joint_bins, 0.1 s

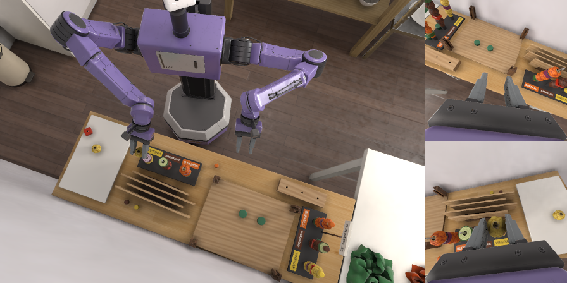R joints 155 19 42 118 -69 -62 -67, 532 -116 220, 66 -14 -74, -21 -98 0, 40. L joints 152 85 53 135 52 92 23, 473 301 249, 67 0 -74, 0 -100 0, 39. Torso joints 700. Base. Camera 701 207 1303, -23 -3 -97, -12 99 0

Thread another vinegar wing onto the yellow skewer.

125 125 125 130 121 132 134 96 128 128 128 128 128 128 128 105 128 128 128 128
